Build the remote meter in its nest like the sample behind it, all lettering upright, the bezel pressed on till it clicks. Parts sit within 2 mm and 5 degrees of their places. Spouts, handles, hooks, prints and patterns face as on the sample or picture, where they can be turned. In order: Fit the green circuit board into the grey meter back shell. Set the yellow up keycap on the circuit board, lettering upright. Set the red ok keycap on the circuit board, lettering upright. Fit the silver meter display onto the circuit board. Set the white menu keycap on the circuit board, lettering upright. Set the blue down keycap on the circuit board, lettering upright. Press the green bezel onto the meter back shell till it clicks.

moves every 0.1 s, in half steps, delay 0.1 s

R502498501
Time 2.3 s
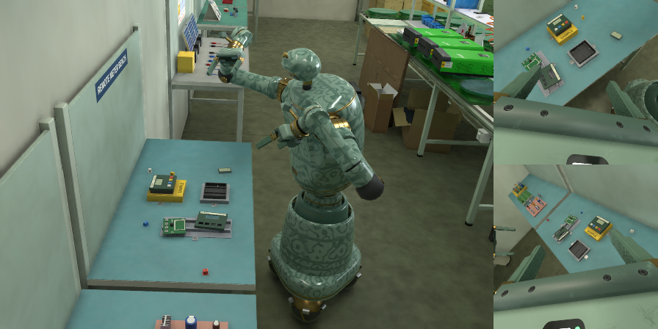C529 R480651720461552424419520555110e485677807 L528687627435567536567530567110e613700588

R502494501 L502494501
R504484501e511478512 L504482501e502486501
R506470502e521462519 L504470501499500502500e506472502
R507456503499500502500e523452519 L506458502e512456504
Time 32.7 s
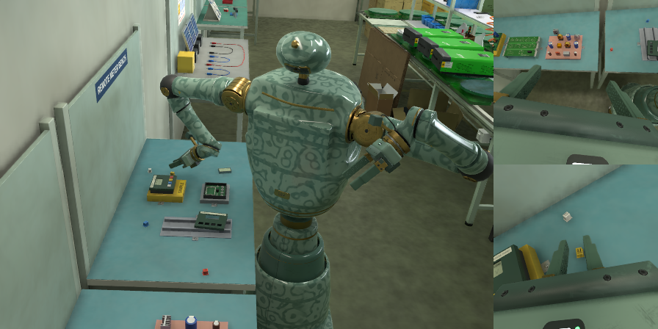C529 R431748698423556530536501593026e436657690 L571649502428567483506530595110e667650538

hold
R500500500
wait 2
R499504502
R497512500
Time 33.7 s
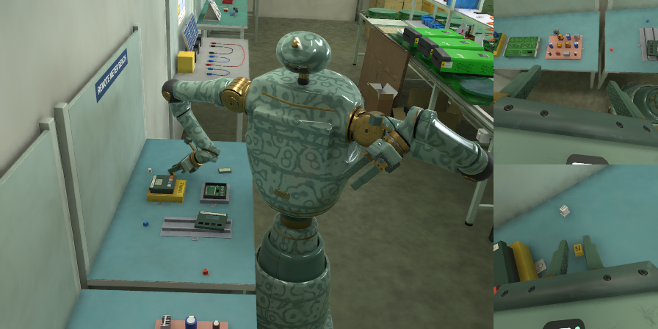C529 R430755699423556530537501593026e437662690 L571649502428567483506530595110e667650538

R499506502
R500502500
hold
R500500500500500500483
hold
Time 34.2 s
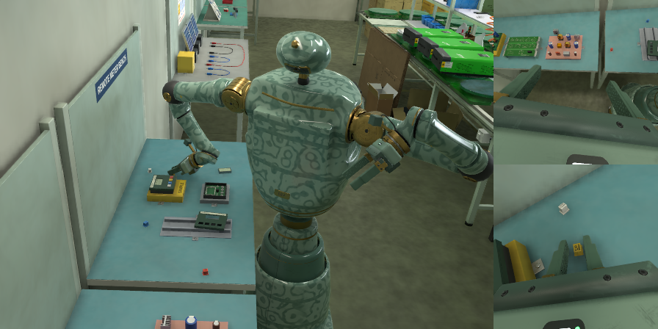C529 R429756699423556530537501593026e437662690 L571649502428567483506530595110e667650538

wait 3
R502500501500500500497
R502500501500500500504
hold
hold
R500492500
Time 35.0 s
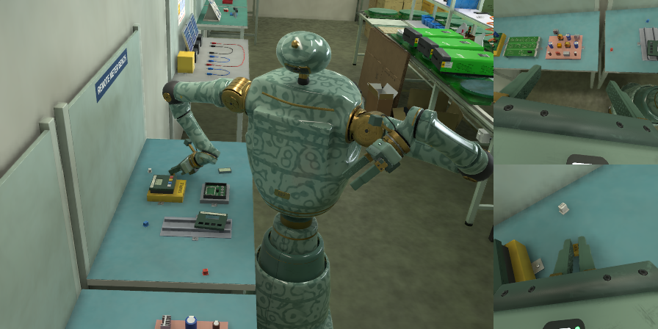C529 R430756699423556530537501593011e437662690 L571649502428567483506530595110e667650538

R500480500
R500462500
R503448497500504500500
R508450486500512500500
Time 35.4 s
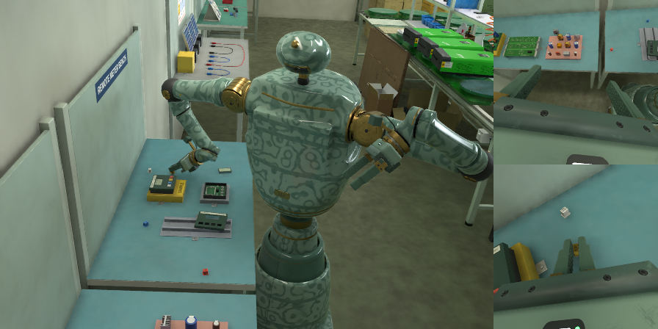C529 R430750699423556530537500593011e435656689 L571649502428567483506530595110e667650538

R516464474500520500500
R523482465500530500500
R528496461500534500500
R533502459500536500500
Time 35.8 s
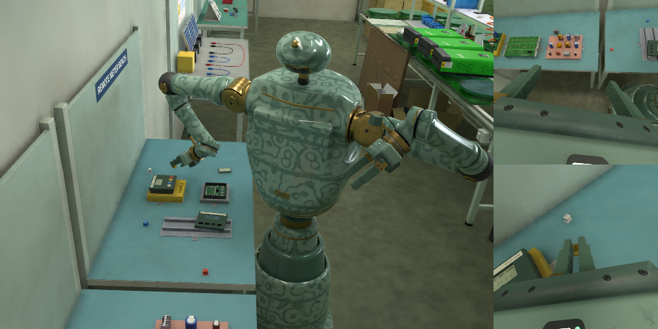C529 R434743693430556544553500585011e434655688 L571649502428567483506530595110e667650538

R538502459502536501500
R544502461500534500500
R547502464500534500500
R552502464500536500500
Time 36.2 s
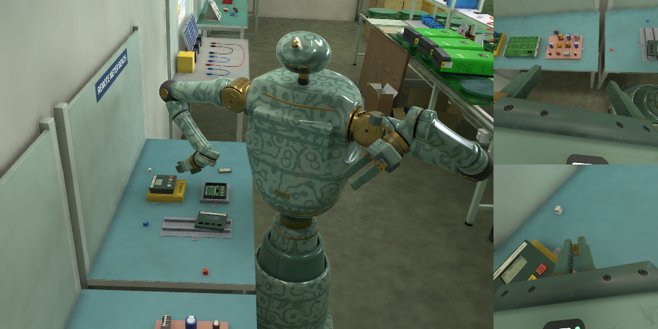C529 R443744684444557560574501568011e435665687 L571649502428567483506530595110e667650538

R559502465500538500500
R565500467501536498500
R571502470501536498500
R575502470500536500500e491540447
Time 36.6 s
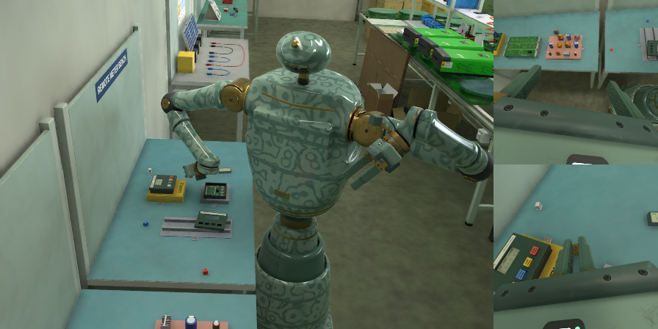C529 R456744676463557573589501545011e437676682 L571649502428567483506530595110e667650538

R579500471502536501500e486534438
R584498472503538500500e492532440
R588498473501538498500e497530443
R584498475500534500500e500528452
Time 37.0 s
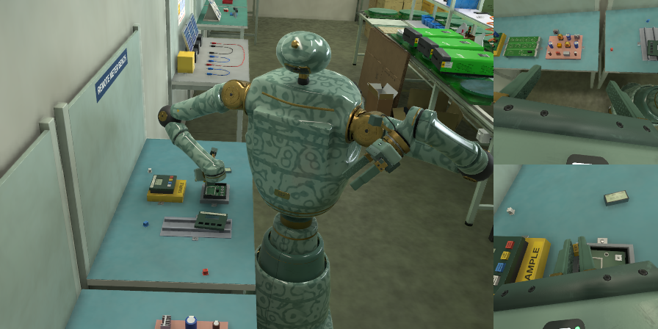C529 R474744669484556581598501519011e435684668 L571649502428567483506530595110e667650538

R573500479500530500500e506526467
R550504489501522498500
R527508496
R510514500500504500500
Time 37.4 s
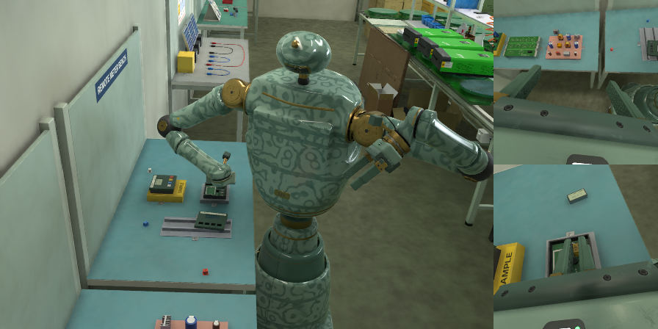C529 R487745665499556583600501501011e436688663 L571649502428567483506530595110e667650538

R502516501
hold
R502502501
hold
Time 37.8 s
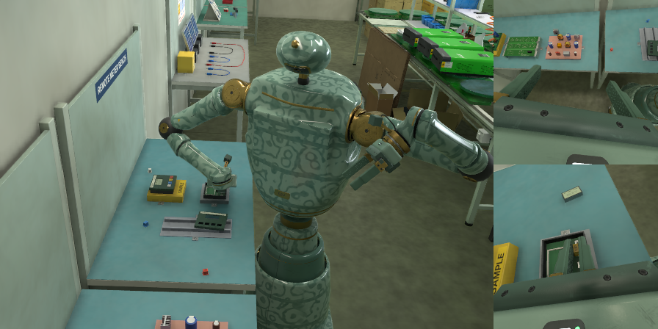C529 R487747665499556583600501500011e437689663 L571649502428567483506530595110e667650538

hold
R499502502500502500500
R499504502
R498508499
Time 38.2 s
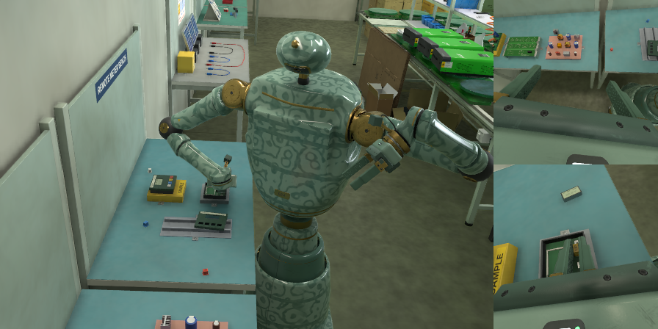C529 R487748666500556583600501499011e437689664 L571649502428567483506530595110e667650538

R500510500
R502510501
R500512500
R500514500
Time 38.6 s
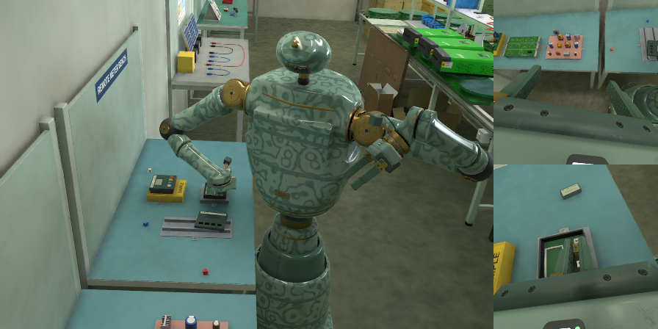C529 R487750665500556583600501499011e438690664 L571649502428567483506530595110e667650538

R500514500498500499500
R500516500
R500520500
hold
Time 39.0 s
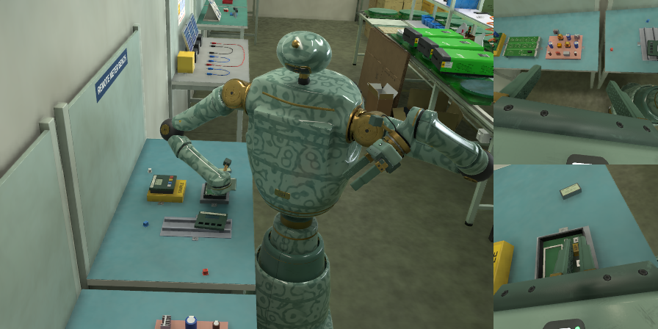C529 R487751665500555584600501499012e438691663 L571649502428567483506530595110e667650538

R499516502
R499512502
R499508502
R499502502
R500500500
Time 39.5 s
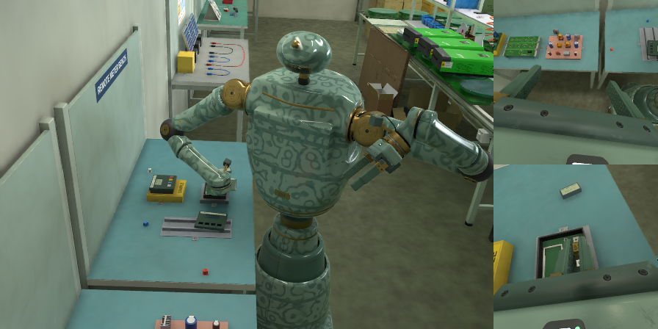C529 R487751665500555583600500499011e438691664 L571649502428567483506530595110e667650538

R500498500
hold
hold
hold
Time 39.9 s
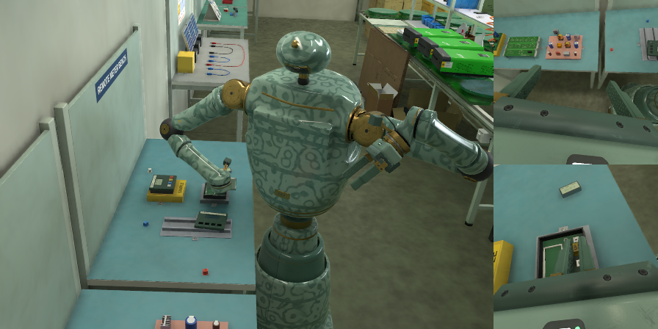C529 R487751665500557582600501499011e438690664 L571649502428567483506530595110e667650538

R500500500500500500510
R500500500500500500505
hold
hold
hold
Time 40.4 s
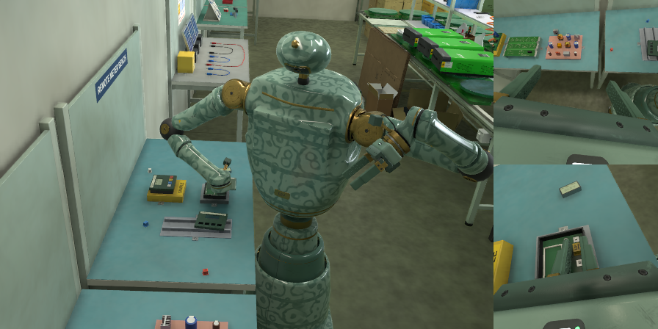C529 R487751665500557582600501499016e438690664 L571649502428567483506530595110e667650538

R500496500
R500492500
hold
R500498503
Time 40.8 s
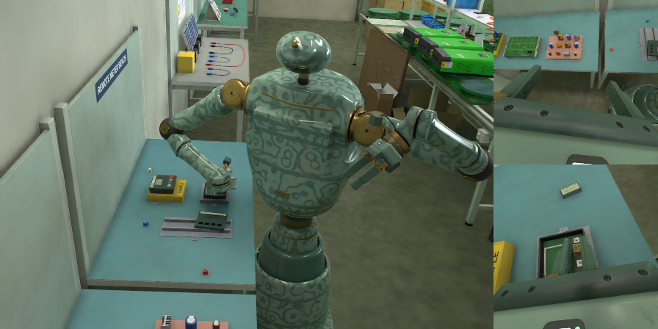C529 R487750665500557582600500499016e438690664 L571649502428567483506530595110e667650538

R500500503500500500493
hold
R500500500500502500497
hold
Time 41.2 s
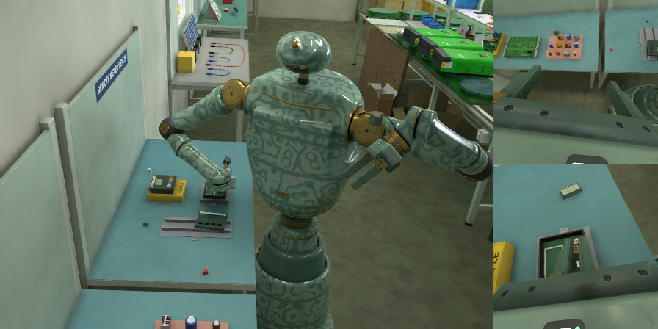C529 R487750665501557582600500499011e438690664 L571649502428567483506530595110e667650538

R500500500500500500497
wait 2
R500502500
R500508500
R500514500
R500520500
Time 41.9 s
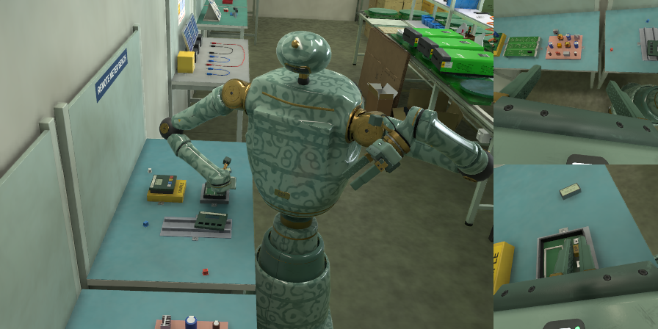C529 R487750665501556583600500499011e438690663 L571649502428567483506530595110e667650538

R500524500
R500522500
R500520500
hold
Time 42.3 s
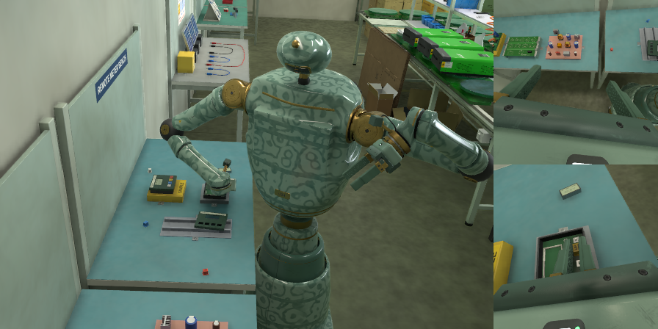C529 R487751665501554584600501499011e438691663 L571649502428567483506530595110e667650538

R500512500
R500506500
R500500500
R500494500
